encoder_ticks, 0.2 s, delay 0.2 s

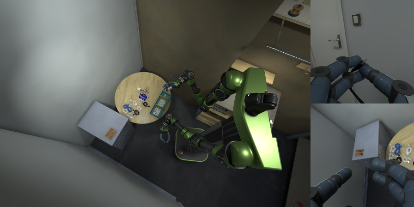R joints 39 -3 138 81 -89 97, 494 -298 796, 79 21 -57, -16 -83 -53, 30, tips 0 -24 145, 12 23 146, -12 23 146. L joints -46 20 49 -79 -105 -166, 429 117 541, -20 98 5, 96 20 -18, 0, tips 0 3 144, 12 -10 147, -12 -1 145. Torso joints 822. Base. Camera 523 303 1984, 3 -36 -93, -99 -10 1
2492,2019,3621,2973,1030,3149,30,0,-24,145,12,23,146,-12,23,146,1524,2271,2604,1151,853,161,0,0,3,144,12,-10,147,-12,-1,145,822,0,0,2048

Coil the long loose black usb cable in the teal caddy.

2492,2019,3623,2973,1030,3149,30,0,-24,145,12,23,146,-12,23,146,1671,2402,2451,1673,831,193,0,0,-8,138,12,2,142,-12,6,141,822,0,0,2048
